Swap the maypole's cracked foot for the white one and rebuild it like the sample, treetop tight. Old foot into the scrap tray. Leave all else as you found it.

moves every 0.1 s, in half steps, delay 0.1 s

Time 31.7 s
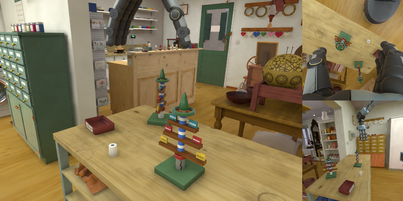C518 R499501382500600500407500537152t500408676i530590678m500590678r470590678e394386360

hold
Ri500503499r500503499
Ri500513494r500513494
Ri500520490r500520490
Ri500528483r500528483
Ri500522485r500522485
Ri500512491r500512491
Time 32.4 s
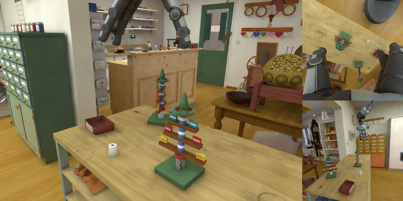C518 R499501382500600500407500537152t500407676i530615665m500590678r470615665e394386360

Ri500506495r500506495
Ri500503497r500503497
hold
R504500501t500504500m500497500
R511500504t500507500m500493500
R517500505t500510500m500490500
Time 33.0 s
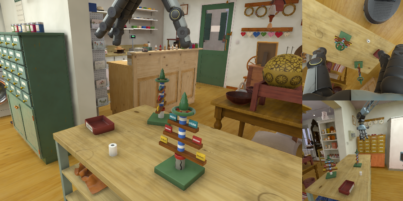C518 R499501382500600500407500537152t500408676i530621660m500589678r470621660e395386360

R519500506t500510499m500490499
R513500505t500510499m500490499
Rt500508500m500490500
Rt500507500m500490500
Rt500506500m500489500
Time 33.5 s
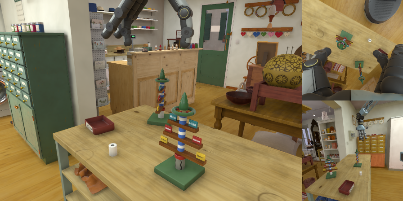C518 R503501383500600500407500537127t500423676i530621660m500573678r470621660e398387361

Rt500507500m500489500
Rt500507500m500489500
Rt500508499m500489500
Rt500508500m500488500
R500500500500502500500t500509500m500488500
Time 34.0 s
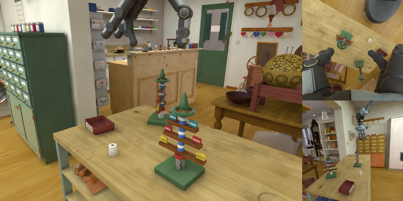C518 R502501383500600500407500537101t500432676i530621660m500556678r470621660e397387361

R500500500500504500500t500509500m500488500
R500500500500506500500t500509500m500488500
R500500500500506500500t500509500m500488500
R502500500500508500500t500509500m500488500
R502500500500510500500t500510500m500495500
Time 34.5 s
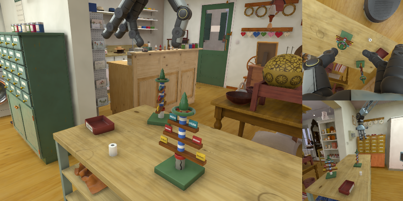C518 R502501383500600500408500540071t500444676i530621660m500539678r470621660e398387361

R502500500500512500500t500511500m500495500
R502500500500514500500t500511500m500496500
R502502500500514500500t500512500
R502502500500516500500t500512500m500498500
R502502500500516500500t500503499i500503497m500494499r500503497
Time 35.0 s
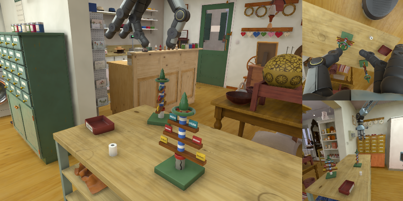C518 R503501383500600500413500550047t500459676i530621660m500530678r470621660e398388362

R502500500500518500500t500510497i500500499m500483495r500500499
R504502501500520500500t500503500i500504497m500501500r500504497e505502495
R504502501500522500500t500504500m500499500
R504502501500524500500t500501501i500503497m500510503r500503497
R504502503500524500500i500504496r500504496
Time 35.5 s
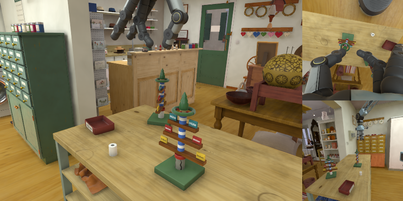C518 R504502383500600500423500563032t500468675i530621660m500524677r470621660e399388361

R504502503500526500500i500504496r500504496
R504502501500526500500i500503497m500502500r500503497
R504502501500528500500i500503497r500503497e505502497
R504504503500530500500
R504504501500530500500i500503497r500503497
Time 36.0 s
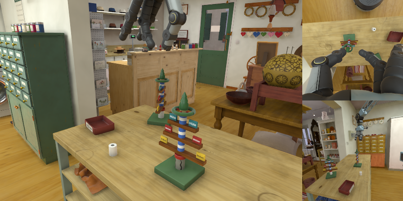C518 R505502383500600500439500580037t500469676i530619662m500529678r470619662e400389362

R506504501500532500500i500503497r500503497
R506502501500532500500i500503497r500503497
R506502501500534500500i500503497r500503497e507502497
R506502501500536500500i500504496r500504496
R506502501500536500500
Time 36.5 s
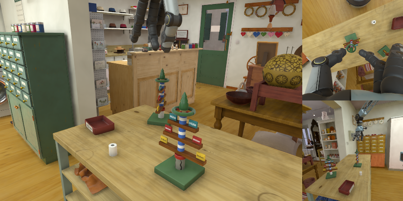C518 R506503384500600500464500593037t500469676i530616664m500529678r470616664e401389363

R506504503500536500500i500506495r500506495
R506504503500538500500e506502499
R506504501500540500500
R506504499500540500500i500505496r500505496
R506504503500540500500i500505496r500505496e506504501
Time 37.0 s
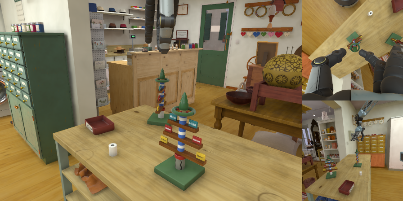C518 R508504384500600500497500600037t500469676i530618663m500529678r470618663e403390363

R505504505500542500500i500505496r500505496
R506504499500542500500i500504496r500504496
R508504502500542500500i500503497r500503497e508504502
R507504503500544500500e509504498
R508504502500544500500e508504500
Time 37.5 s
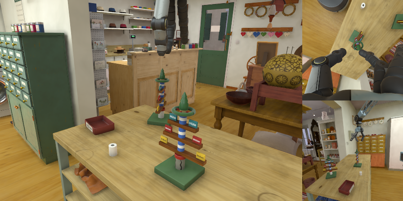C518 R510505385500600500533500594037t500469676i530623658m500529678r470623658e405391364

R506504501502544500500e506502503
R506504503500544500500
R507504503500546500500e507504503
R508506502500546500500e508504500
R508506502500546500500e508504500
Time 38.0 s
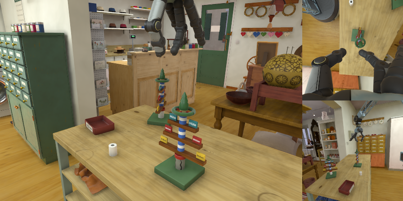C518 R511506385500600500568500574037t500469676i530625657m500529678r470624657e407392365

R506506501500546500500e506504503
R507504503500548500500
R507504503500548500500e507504503
R508504502500548500500e508504502
R508504502500546500500e508504500
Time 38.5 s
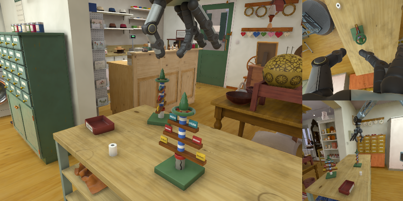C518 R513508386500600501592500539037t500469676i530625657m500529678r470625657e409393366

R508504502500548500500e507504503
R507506503500548500500e507504503
R506506503500548500500e507504503
R506506503500546500500
R506504503500546500500e506504503
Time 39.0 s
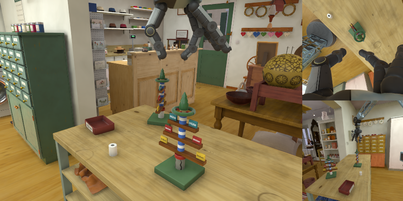C518 R515509386500600501600500498037t500469676i530625657m500529678r470625657e411394366

R507506503500546500500
R508504502500548500500e508506502
R507504503500546500500e508504502
R506504501500546500500e508504502
R506506501500546500500
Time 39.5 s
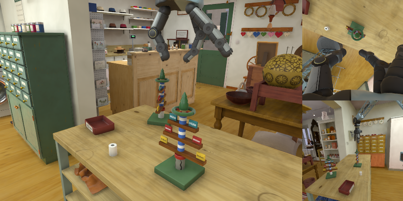C518 R517510387500600501591501458037t500469676i530625657m500529678r470625657e413395367

R507506503500546500500e507506503
R507506503498544500500e508506500
R506504501500544500500e508504500
R506504501500544500500
R506504503500544500500e507504503
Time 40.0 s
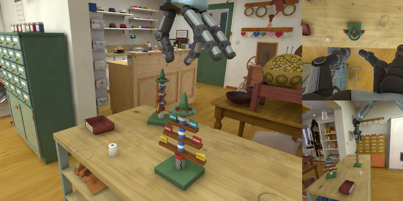C518 R519512387500600501567500425037t500469676i530625657m500529678r470625657e414397368

R506506503500542500500
R506504501500542500500e508506502
R506504501500540500500
R506504503500540500500e508504502
R506506503500538500500
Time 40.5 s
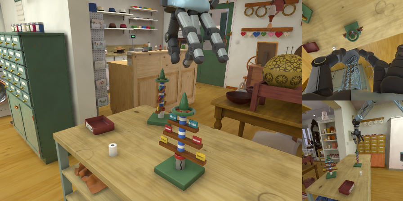C518 R521513388500600501534501406037t500469676i530625657m500529678r470625657e416398369

R506504501498538500500e508504502
R506504503498536500500
R506504503500536500500
R504504501500536500500e506504501
R504504501500534500500
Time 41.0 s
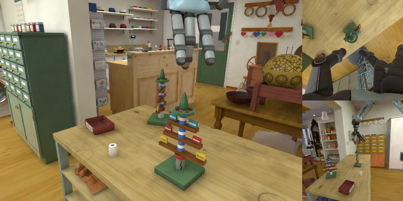C518 R522514389500600500501500400037t500469676i530625657m500529678r470625657e417399371

R504504501500534500500
R506504503500532500500e506504501
R506504503500530500500
R504502499500530500500
R504502501500528500500e504504501
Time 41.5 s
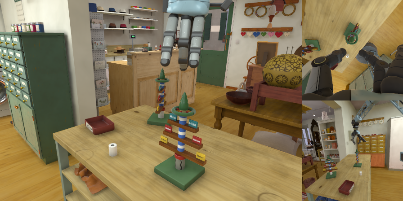C518 R523515389500600500472500404037t500469676i530625657m500529678r470625657e419400371

R504504503500526500500
R504504501500526500500
R504504501500526500500e504502501
R502502502500524500500
R502502500500522500500
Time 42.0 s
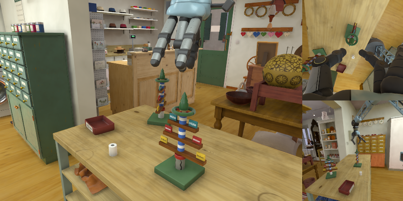C518 R524516389500600500450500414037t500469676i530625657m500529678r470625657e420401372

R504502501500520500500
R504502503500518500500e504502499
R502502502500516500500
R502500498500516500500
R500502500498516500500
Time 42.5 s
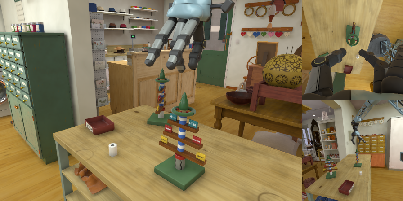C518 R525517390500600500435500424037t500469676i530625657m500529678r470625657e421401372

R502502502498514500500e502502498
R502502502500512500500
R502500498500510500500
R500500500500508500500
R500500502500506500500
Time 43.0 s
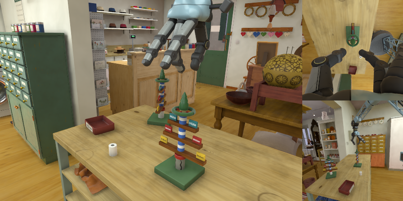C518 R526517390500600500427500432037t500469676i530625657m500529678r470625657e421402372

R500500500500506500500
hold
R500500500500502500500
hold
R500500500
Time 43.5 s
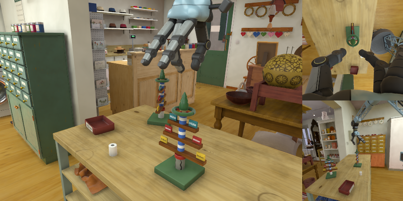C518 R526517390500600500424500435037t500469676i530625657m500529678r470625657e421402373

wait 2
R500512500
R500526500
R498544500
R498550502
R500542500
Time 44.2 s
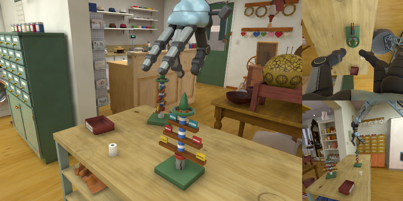C518 R526522390500600500424500435037t500469676i530625657m500529678r470625657e423403373

R500526500
R500514500
hold
hold
hold
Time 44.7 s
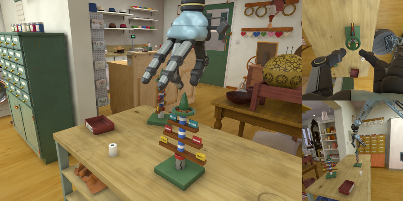C518 R526529390500600500424500435037t500469676i530625657m500529678r470625657e425405374

hold
R496516499e503502493
R494534501
R494558501
R498566502
R498558502
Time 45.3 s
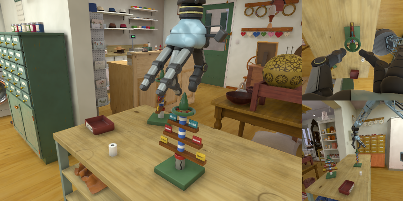C518 R525535390500600500424500435037t500469676i530625657m500529678r470625657e427406374

R500538500
R500516500
hold
hold
hold
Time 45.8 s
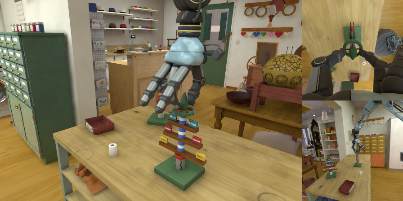C518 R525544390500600500424500435037t500469676i530625657m500529678r470625657e430410376

Rt500503500m500497500
R500500498t500507500m500493500
Rt500510500m500490500
Rt500502500m500497499
Rt500507498i500495504m500488496r500496504
Rt500513495i500493506m500478491r500493506
Rt500518493i500493506m500472488r500493506
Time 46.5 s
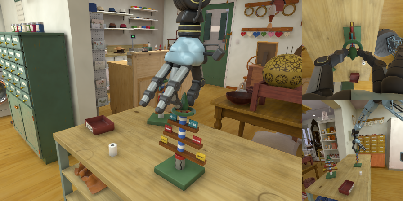C518 R525544390500600500424500435024t500475676i530624658m500522678r470624657e430410375

Ri500492506r500492506
R500500502500486500500t500518493i500492506m500473488r500492506
R500500502500462500500i500492506r500492506
R500498500500436500500i500492505r500492505e506498469
R500498500502414500500i500492505r500492505
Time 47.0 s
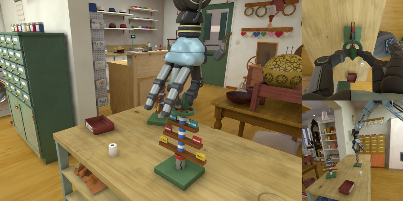C518 R525544390500600500432500427020t500477675i530612667m500521677r470612667e430410374

R500500500502400500500i500492505r500493504
R498500500500396500500i500492505r500492504
R498500500500396500500e510500457
R498500500500398500500i500497501r500494503
R498500498502398500500i500499500r500494503
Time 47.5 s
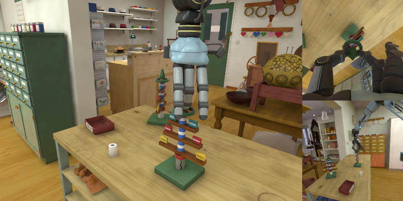C518 R525544390500600500509500400020t500477675i530600674m500521677r470600674e433409365

R498500498502396500500
R498500498500396500500i500497501e511508453
R498500498500396500500
R498500498500396500500
R500500498500398500500i500498501
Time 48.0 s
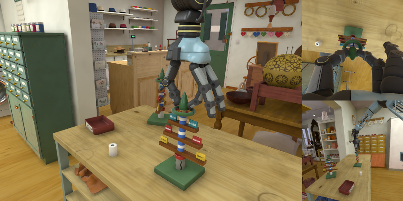C518 R525544390500600500584500446020t500477675i530596676m500521677r470595676e435411354

R501500496500398500500e515512456
R501500496500396502500
R501500496500396502500
R501500496500398500500e513518456
R501500496502400500500
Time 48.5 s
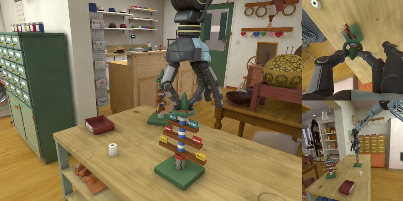C518 R525544390500600500594500533020t500477675i530595676m500521677r470595676e438414344

R503500496502402500500
R503500496500402500500
R500500498500402500500e514522458
R503500496500402500500
R503500496500402500500
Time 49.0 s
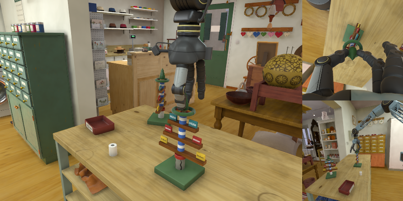C518 R524544390500600500535500594020t500477675i530595676m500521677r470595677e441418334

R502500498500400500500e516528458
R502500498500400500500
R503500496500402500500
R502500498500404500500e515532462
R502502500500412500500
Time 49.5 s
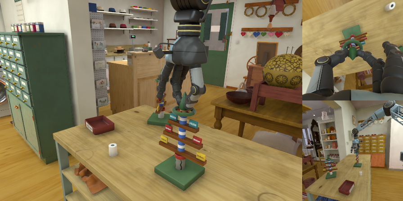C518 R525544390500600500451500587020t500478675i530595676m500521677r470595677e445424323

R502502498500426500500t500514495m500476491
R502500498500454500500t500506498m500489497
R502500500500484500500t500499500m500499500
Rt500499500m500500499
R500502500500504500500t500499500m500499499
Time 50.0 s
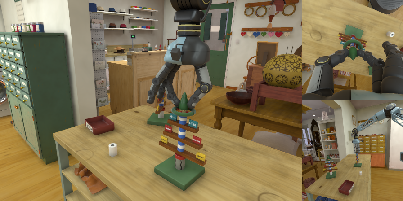C518 R525544390500600500414500550022t500478675i530595676m500523678r470595677e447429318

R500502500500522500500t500498500m500499499
R500502500500548500500t500497500m500500499e495488515
R500500502500574500500t500496500m500501500
R500500502500590500500e490474533
R500498500498596500500t500499500
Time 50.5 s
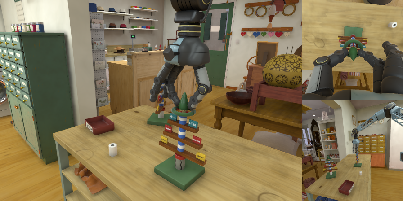C518 R525544390500600500432500573027t500474675i530595676m500525677r470595677e446427321

R498500500498598500500t500499500i500505497r500505497
R500498500500598500500i500512494m500501500r500512493e487474536
R498498500500598500500i500515492r500515492
R498500498500598500500t500499500i500518489r500515491
R500500500500600500500i500516489r500514491e486480538
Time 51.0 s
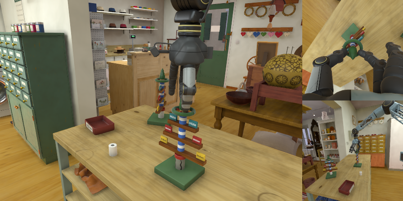C518 R525544390500600500511500599030t500473675i530605671m500526678r470605671e443420330

R500500502500600500500t500498500i500513490m500501500r500513490
R500498500500598500500t500499501i500508493r500510492
R500498500500598500500i500505496r500506495e488482538
R498498502500600500500r500504497
R500500500498602500500
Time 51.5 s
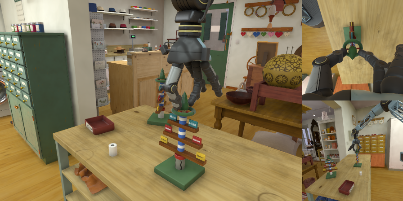C518 R525544390500600500584500555033t500471676i530623658m500527678r470622659e439415341

R500500500498602500500e488486540
R500500502500602500500
R498498500500602500500
R498500500500604500500
R500500502498604500500e488490538
